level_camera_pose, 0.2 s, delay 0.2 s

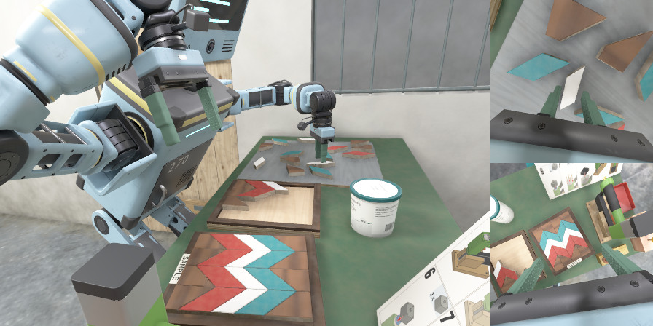R -87 113 453, 26 94 -21, -43 -8 -90, 110. L 256 395 1024, -1 100 0, -16 0 99, 38. Base. Camera 444, -3 36 93, 100 7 0
R478528363526594479457492410110 L564599506499600500484500599038 B500500500

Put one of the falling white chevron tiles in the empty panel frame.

L564601506500600500484500599038
